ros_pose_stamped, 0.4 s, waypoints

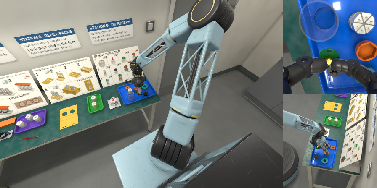R 571 -120 75, -3 1 -100, 95 -30 -3, 5, tips 0 -17 158, 30 115 165, 0 12 161, -30 112 167. Camera 6 167 845, 54 -30 -79, -49 -87 0
pose: {position: {x: 0.5708, y: -0.1201, z: 0.0752}, orientation: {x: -0.807, y: -0.590, z: 0.011, w: 0.012}}
gripper: {position: 0.0053}
thumb: {thumb_x: 0.0000, thumb_y: -0.0166, thumb_z: 0.1584}
index: {index_x: 0.0303, index_y: 0.1154, index_z: 0.1650}
middle: {middle_x: 0.0000, middle_y: 0.0120, middle_z: 0.1607}
ring: {ring_x: -0.0303, ring_y: 0.1118, ring_z: 0.1671}

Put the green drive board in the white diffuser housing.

pose: {position: {x: 0.5760, y: -0.0970, z: 0.1253}, orientation: {x: -0.924, y: -0.381, z: 0.012, w: 0.010}}
gripper: {position: 0.0000}
thumb: {thumb_x: 0.0000, thumb_y: -0.0127, thumb_z: 0.1564}
index: {index_x: 0.0303, index_y: 0.1147, index_z: 0.1657}
middle: {middle_x: 0.0000, middle_y: 0.0060, middle_z: 0.1577}
ring: {ring_x: -0.0303, ring_y: 0.1055, ring_z: 0.1709}
